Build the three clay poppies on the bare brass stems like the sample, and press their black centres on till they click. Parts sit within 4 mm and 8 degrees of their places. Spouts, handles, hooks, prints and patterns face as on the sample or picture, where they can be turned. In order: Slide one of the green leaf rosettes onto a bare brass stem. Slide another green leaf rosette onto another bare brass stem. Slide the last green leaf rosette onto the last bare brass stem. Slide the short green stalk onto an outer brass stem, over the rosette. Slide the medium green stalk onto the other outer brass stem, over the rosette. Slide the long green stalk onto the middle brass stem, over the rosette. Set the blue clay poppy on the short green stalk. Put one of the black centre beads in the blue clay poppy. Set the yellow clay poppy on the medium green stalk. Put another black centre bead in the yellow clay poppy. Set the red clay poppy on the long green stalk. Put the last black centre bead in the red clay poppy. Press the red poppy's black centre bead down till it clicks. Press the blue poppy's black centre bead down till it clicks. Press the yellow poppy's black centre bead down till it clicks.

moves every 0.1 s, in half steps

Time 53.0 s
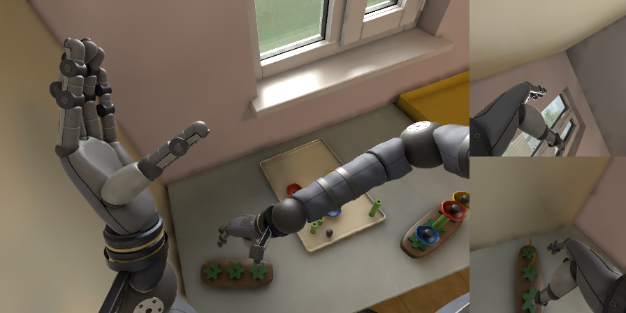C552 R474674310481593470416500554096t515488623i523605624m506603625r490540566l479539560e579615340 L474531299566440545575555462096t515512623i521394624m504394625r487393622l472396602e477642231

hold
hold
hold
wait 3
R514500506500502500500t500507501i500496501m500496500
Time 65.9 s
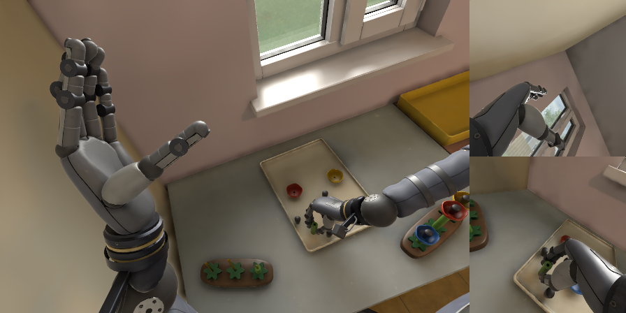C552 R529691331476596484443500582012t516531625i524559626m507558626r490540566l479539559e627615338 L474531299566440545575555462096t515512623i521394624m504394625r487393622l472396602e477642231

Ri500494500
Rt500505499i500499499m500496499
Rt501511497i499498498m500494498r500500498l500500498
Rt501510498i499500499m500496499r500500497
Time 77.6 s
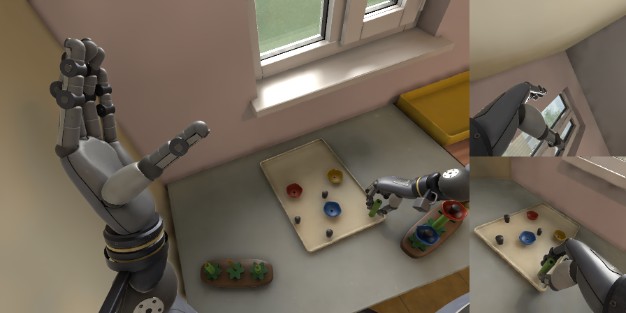C552 R574688342476596483443500582012t515531625i524557626m506559625r490540566l479539560e661591329 L474531299566440545575555462096t515512623i521394624m504394625r487393622l472396602e477642231

Rt501511497i499499499m500494499r500501499l500501498
R500498500t501509498m500496499r500500497l501500497
R500486500i499497499m500496499l501500497
R496472498t500508498i499496498m500495498r500500497l501501497
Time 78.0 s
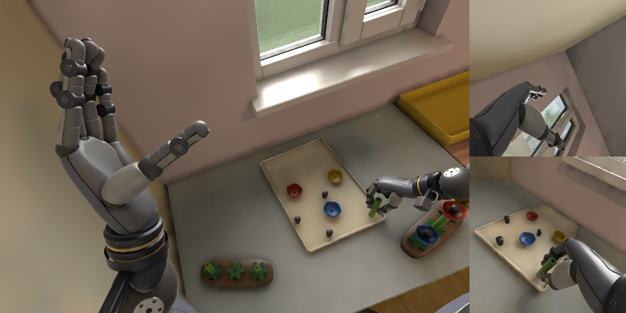C552 R574687342476596483443500582009t516534624i523558626m507558626r490540563l479539557e661590329 L474531299566440545575555462096t515512623i521394624m504394625r487393622l472396602e477642231

R476458492t500509498r500500497l501500497
R451452484m499495498r500500497l500500498
R426458474r500500497l500500498
R410468468500498500500r500501497l500501498e453538531
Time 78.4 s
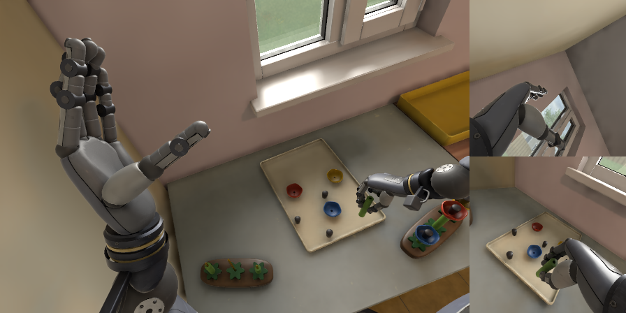C552 R562677338476596483443500582009t515534625i523558625m506558626r490540559l479540554e659590332 L474531299566440545575555462096t515512623i521394624m504394625r487393622l472396602e477642231

R404472467t501509497i500496499l500501498
R403472469500498500500m500494497
R404472467r499501499l500501499
R403472466500498500500t500509497i499495499l500501499
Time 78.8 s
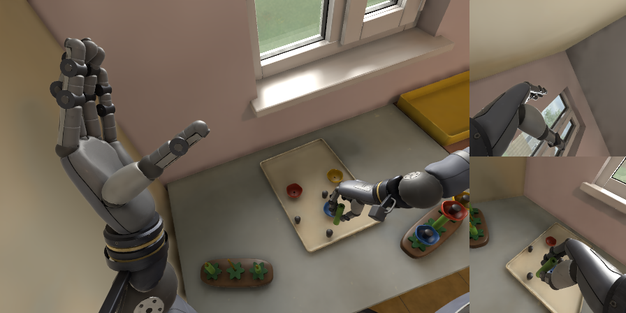C552 R541671331477596483442500581008t516534624i524558625m506557625r490541557l478541552e645601338 L474531299566440545575555462096t515512623i521394624m504394625r487393622l472396602e477642231

R404472467t500510497r500501499e411546526
R404472467e404540524
R404472467500498500500e400536517
R404472467r500501499e397534511
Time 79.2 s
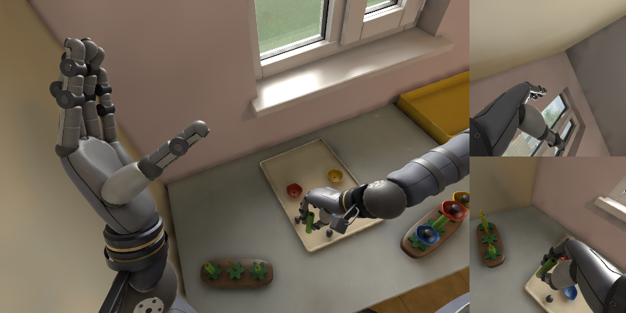C552 R523666325477596483441500581008t515534624i524558626m506557625r490542557l478541551e624610343 L474531299566440545575555462096t515512623i521394624m504394625r487393622l472396602e477642231

R404472467e395528505
R404472467500498500500e394522501
R404472467e394516495
R404472467e394512489
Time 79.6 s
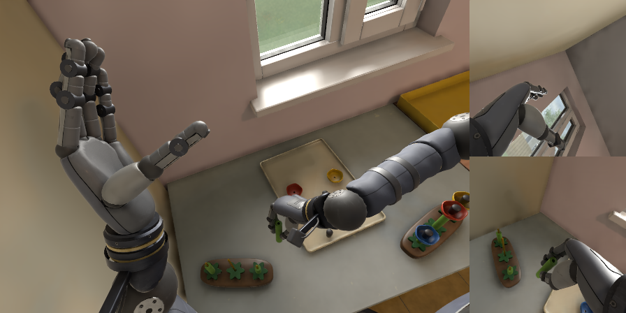C552 R502660318477596482440500580008t515534624i524558626m506557625r490543556l478541551e601615343 L474531299566440545575555462096t515512623i521394624m504394625r487393622l472396602e477642231

R406470466501498501500e398506484
R406470466e401500481
R410474468e408494477
R419476473e418492477
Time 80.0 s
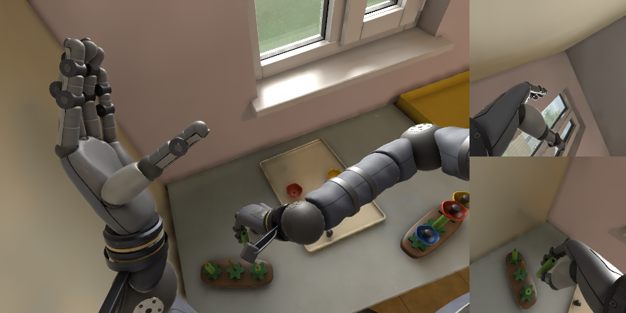C552 R482654310477596483439500579008t515534624i524558626m506557625r490543556l478541551e579616339 L474531299566440545575555462096t515512623i521394624m504394625r487393622l472396602e477642231

R442482480499498501500m500493497
R464488487t501511497i499495498
R482494495
hold
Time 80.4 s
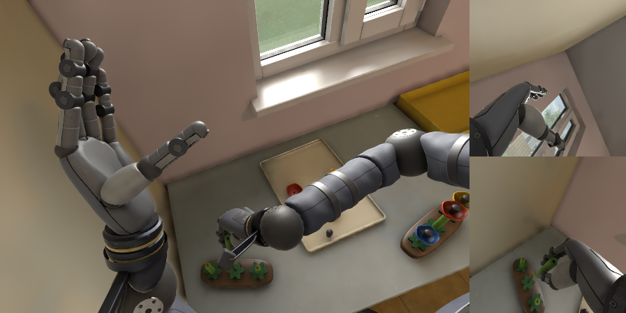C552 R473652307477596482438500579008t515534624i524557625m507557625r490543556l478541551e570615336 L474531299566440545575555462096t515512623i521394624m504394625r487393622l472396602e477642231

hold
hold
R489500488510500496500
R481502479519500491500
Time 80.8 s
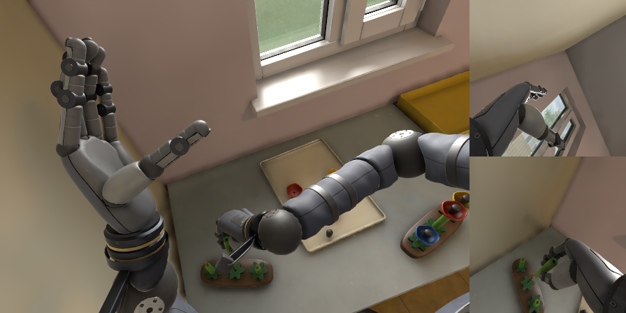C552 R472652307478596484438499579008t515534624i524557625m507557625r490543556l478541551e568614335 L474531299566441545575555462096t515512623i521394624m504394625r487393622l472396602e477642231

R480508478519500491500
R485514484513500494500
R493510493
R500502500501500499500m499492496
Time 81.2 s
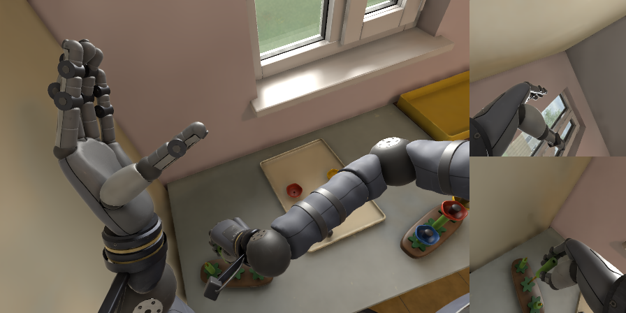C552 R469654303483598494438494578008t516534624i524557625m507557625r490543556l478541551e561614331 L474531299566440545575555462096t515512623i521394624m504394625r487393622l472396602e477642231

hold
hold
R499502499
R499506499
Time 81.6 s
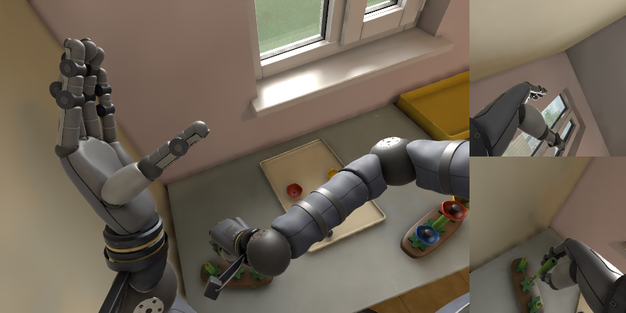C552 R469654304483598494438494578008t516534624i524557625m506557625r490543556l478541551e561614331 L474531299566440545575555462096t515512623i521394624m504394625r487393622l472396602e477642231

R499510499
R501510499
hold
hold
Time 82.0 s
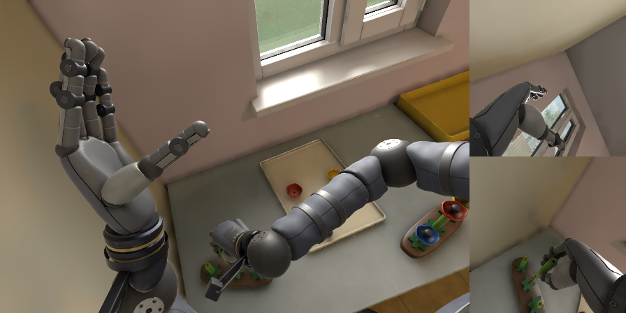C552 R469656303483598494438494578008t516534624i524557625m506557625r490543556l478541551e561615330 L474531299566440545575555462096t515512623i521394624m504394625r487393622l472396602e477642231

R500500500
hold
R500502500
R500512500
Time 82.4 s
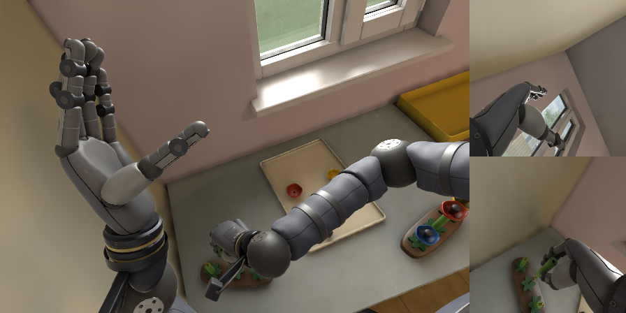C552 R469656303483598494438494578008t516534624i524557625m506557625r490543556l478541551e561615330 L474531299566440545575555462096t515512623i521394624m504394625r487393622l472396602e477642231

R500524500e501502499
R501542501e506508495
R501558501e509516489
R501570499
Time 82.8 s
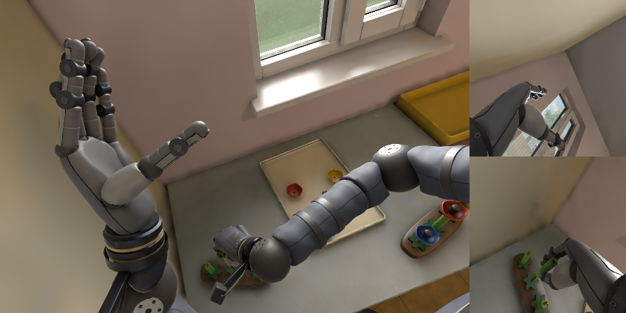C552 R469665304483598494438494578008t516534624i524557625m506557625r490543556l478541551e562617329 L474531299566440545575555462096t515512623i521394624m504394625r487393622l472396602e477642231

R500570500e511534474
R500562500e516538470
R500550500e513528475
R500534500
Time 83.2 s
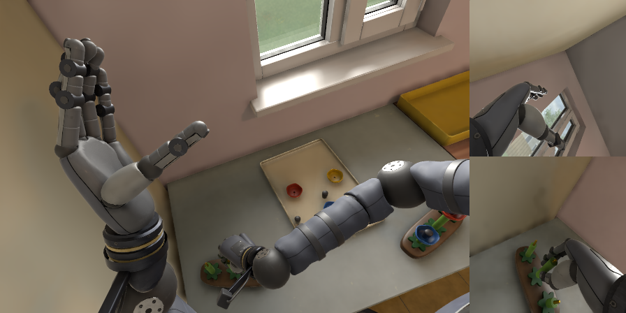C552 R469679303483598494438494578008t516534624i524557625m506557625r490543556l478541551e565623323 L474531299566440545575555462096t515512623i521394624m504394625r487393622l472396602e477642231

R501522501t500508498i499497499m500494497
R501512499t500503499i500499500m500498499
Rt500499500i500501500m500501500
R500500500t500498500i500502500m500502500
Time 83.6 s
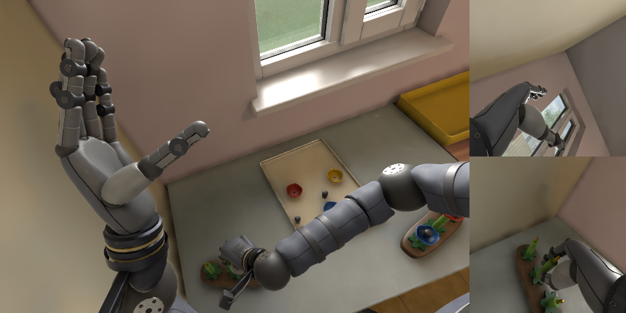C552 R469681303483598494438494578010t515533625i524558626m506558625r490543556l478541551e565624322 L474531299566440545575555462096t515512623i521394624m504394625r487393622l472396602e477642231

Rt500497500i500503500m500503500
Rt500496500i500504500m500504500
Rt500497500
Rt500499500i500503500m500503500r500498503l500499503
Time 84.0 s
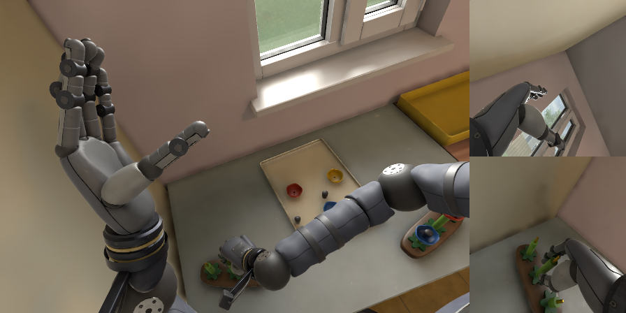C552 R469682304483598494438494578019t515529625i524563625m506562625r490542556l478541551e565624322 L474531299566440545575555462096t515512623i521394624m504394625r487393622l472396602e477642231

Rr500498506
Rr500498506l501498504
Rr500500502l501499504
Rr500500502l500499504
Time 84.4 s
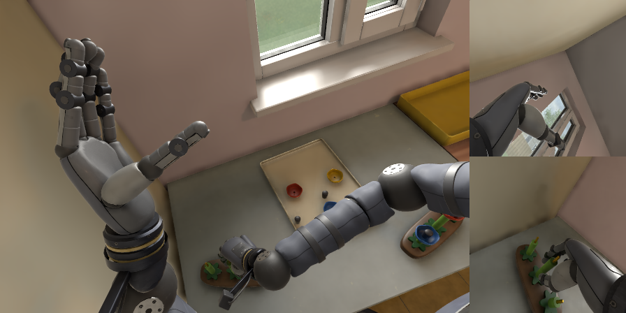C552 R469681304483598494438494578020t515529625i524564625m506564625r490540562l479539556e565624322 L474531299566440545575555462096t515512623i521394624m504394625r487393622l472396602e477642231

Rr500500502l500500503
R500498500
R500484500t500501500r500500502
R507470502t500497500i500504500m500504500r500500502l500500501
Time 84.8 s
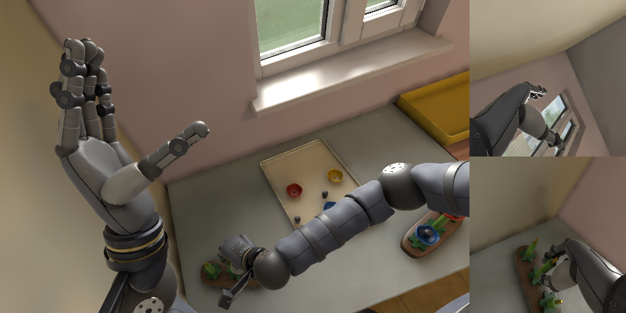C552 R469679304483598494438494578020t515529625i524564625m506564625r490540565l479539559e565624322 L474531299566440545575555462096t515512623i521394624m504394625r487393622l472396602e477642231

R530460513t500488500i500512500m500513500
R556458527500498500500t500480500i500520500m500520500
R577474541496492501500t500483500m500517500e578486561
R589494552494486502500i500509500e600482564
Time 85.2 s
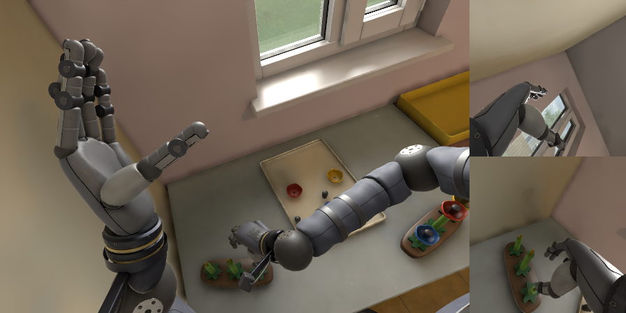C552 R482673310482598492435495576059t515510625i524584626m506584626r490540566l478539560e576622331 L474531299566440545575555462096t515512623i521394624m504394625r487393622l472396602e477642231

R593510557494486502500m500503500e610480558
R590516556494486502500e612476548
R589518555493486501500e610468539
R590516556491486502500e609462532
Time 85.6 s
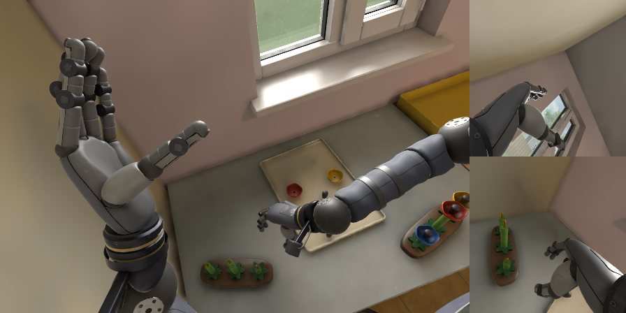C552 R501676322482597485428497569063t515508625i524585626m506586626r490540566l478539560e599617342 L474531299566440545575555462096t515512623i521394624m504394625r487393622l472396602e477642231

R590518556491486502500e606458526
R591518558494484502500e599454519
R591518558494484502500e591448513
R589516558494486502500e583444509
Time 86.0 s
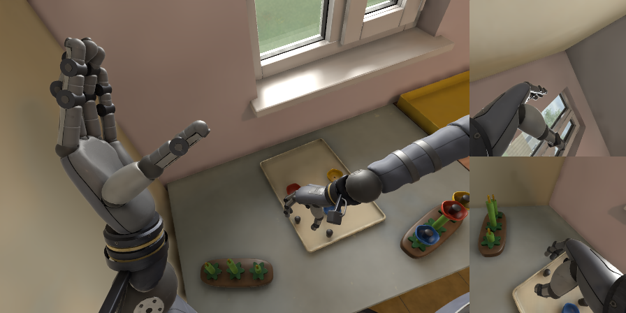C552 R521679334482596479420498560063t515508625i524585626m506586626r490540566l478539560e621607346 L474531299566441545575555462096t515512623i521394624m504394625r487393622l472396602e477642231

R590518556493486501500
R589518558493486501500
R583516555494488502500
R575514548494488502500
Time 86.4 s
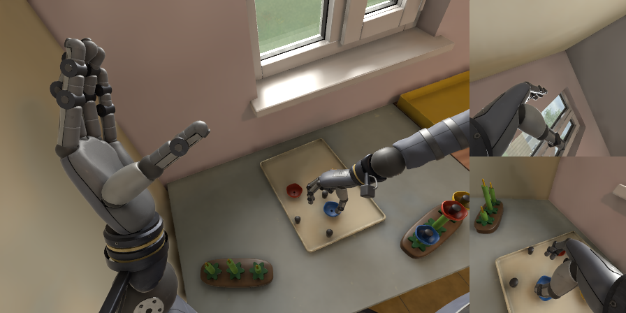C552 R540683346483595473415500552063t515508625i524585626m506586626r490540566l478539560e635595347 L474531299566440545575555462096t515512623i521394624m504394625r487393622l472396602e477642231

R559510536496490501500
R538506525497494500500
R516504509
hold
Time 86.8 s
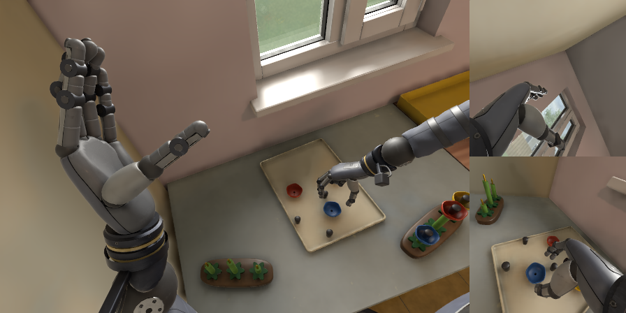C552 R547684350484594470413500549063t515508625i524585626m506586626r490540566l478539560e636587350 L474531299566440545575555462096t515512623i521394624m504394625r487393622l472396602e477642231

R500500500500500500500
R500500500
hold
R498510494
R495522491
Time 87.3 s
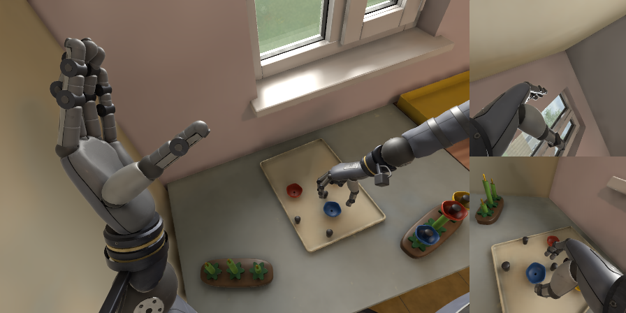C552 R547685350483594470413500549063t515508625i524585626m506586626r490540566l478539560e636587350 L474531299566440545575555462096t515512623i521394624m504394625r487393622l472396602e477642231

R494534487500502500500
R492540485t500504500i500497500m500496500
R497534487i500496500m500495500
R498524494t500504500i500496500m500495500
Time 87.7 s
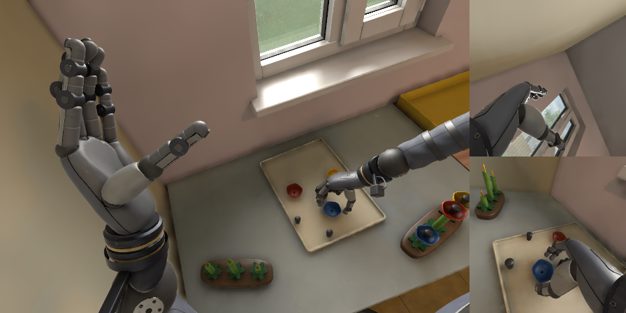C552 R546693347483594470413500550057t515510625i524583626m506583626r490540566l478539560e635595347 L474531299566440545575555462096t515512623i521394624m504394625r487393622l472396602e477642231

R499512499t500504500i500495500m500495500
Rt500504500i500495500m500495500
R500500500t500504500i500495500m500494500
Rt500504500i500494500m500494500
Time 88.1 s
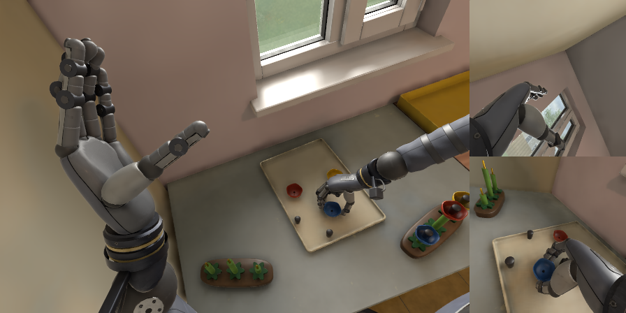C552 R545694347483594470413500550048t515514625i524577626m506576626r490540566l478539560e634597347 L474531299566440545575555462096t515512623i521394624m504394625r487393622l472396602e477642231

Rt500500499i500499500m500499500
Rt500507499i499497499m500498499r500500499l501500499
Rt500514498i499495499m500495498r500500497l501500497
Rt501517498i499493499m500493498
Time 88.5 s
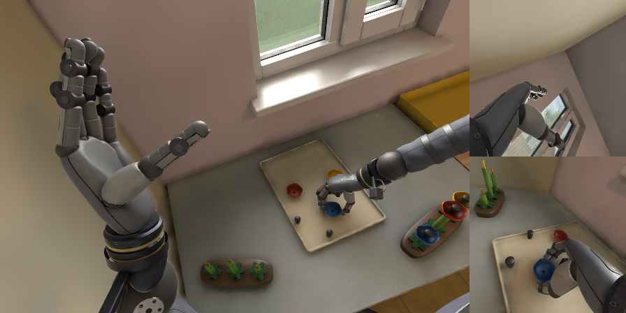C552 R545694347483594470413500550045t515515624i524576625m506575625r490540564l479539558e634597347 L474531299566440545575555462096t515512623i521394624m504394625r487393622l472396602e477642231

R500496500i499493499m500493498r500500497l501500497
R500484500t501517498i499491499m500491498r500500497
R495470497l500500498
R473458484500498500500r500500497l500500498
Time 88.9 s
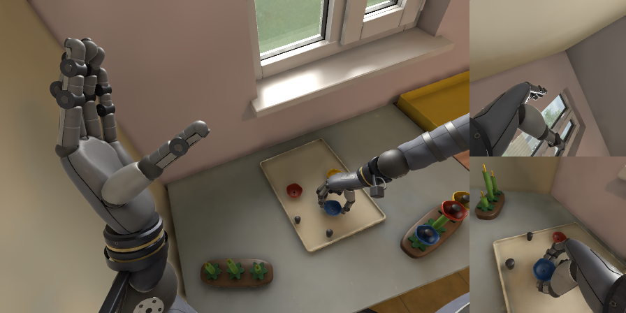C552 R545692347483594470413500550044t515516624i524576626m506575625r491540561l480539556e635595347 L474531299566440545575555462096t515512623i521394624m504394625r487393622l472396602e477642231

R448454469500496500500e479492513
R425462457500494500500r499501497l500501498
R410472449500492500500
R406478445500492500500
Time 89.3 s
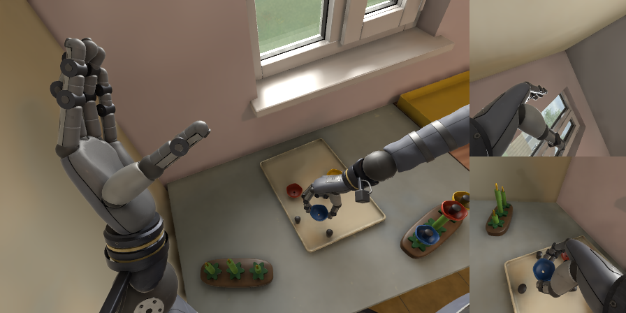C552 R530683338484594470411500546044t515516625i524575626m506575625r490541558l479540553e627596350 L474531299566440545575555462096t515512623i521394624m504394625r487393622l472396602e477642231

R406478445500492500500r500501499l500501498
R407476443500492500500e420522509
R407476446500492500500e413516508
R407478446500492500500t502517497r500502499l500501500e411514502
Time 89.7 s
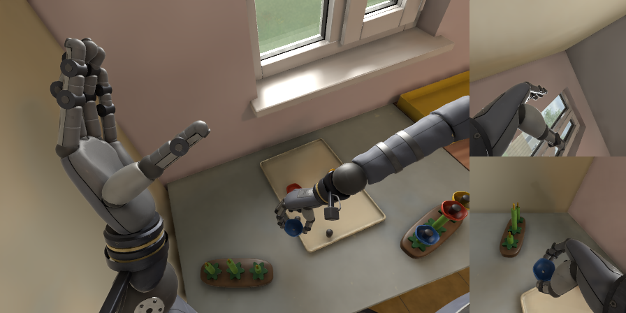C552 R510678326487594469409500540044t515516625i524575626m506575625r490541557l478541551e610601352 L474531299566440545575555462096t515512623i521394624m504394625r487393622l472396602e477642231

R407476446500492500500e409512497
R411476448501494501500e411510493
R419480454500494503500
R440484465
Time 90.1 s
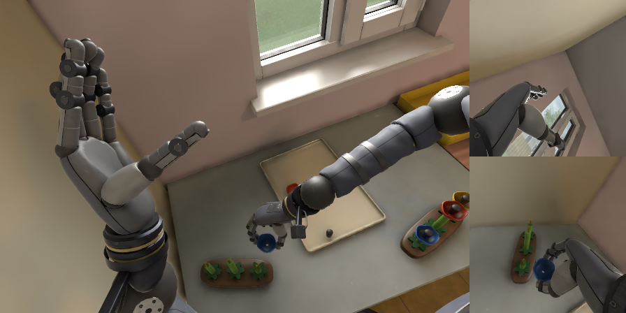C552 R491674315488594468407500536044t516516624i524575626m506575625r490543556l478542551e591604350 L474531299566440545575555462096t515512623i521394624m504394625r487393622l472396602e477642231

R462488478500496500500
R482494489
hold
hold
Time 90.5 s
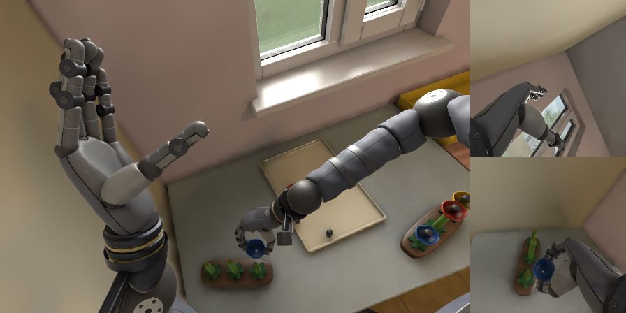C552 R486672312489594468406500534044t516516624i524575626m506575625r490543556l478542551e586603349 L474531299566440545575555462096t515512623i521394624m504394625r487393622l472396602e477642231

hold
R498502489500502500500
R499502477
R498502464500502500500
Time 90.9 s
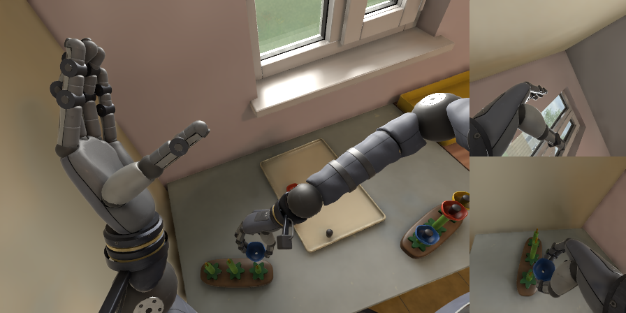C552 R485673310488594468406500535044t516516624i524575626m506575625r490543556l478542551e585605348 L474531299566440545575555462096t515512623i521394624m504394625r487393622l472396602e477642231

R497504463500504500500
R498510470
R498512483
hold
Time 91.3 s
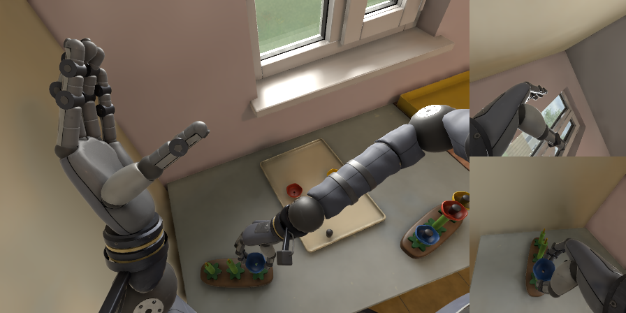C552 R485674304488594468407500536044t516516624i524575626m506575625r490543556l478542551e584610345 L474531299566440545575555462096t515512623i521394624m504394625r487393622l472396602e477642231

R500504500
hold
hold
R501502499
